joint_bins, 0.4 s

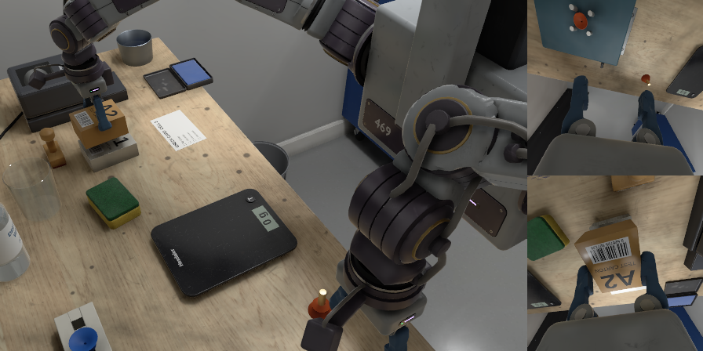R joints 124 41 -8 62 24 -52 -62, 401 -537 110, 0 0 -100, 6 -100 0, 68. L joints 151 31 56 123 64 -43 -4, 310 164 261, 0 0 -100, 0 -100 0, 72. Torso joints 566. Base. Camera 537 342 737, -37 -62 -69, -86 51 0

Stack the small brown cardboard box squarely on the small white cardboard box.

123 132 131 131 126 136 131 208 128 128 128 128 128 128 128 255 128 128 128 128
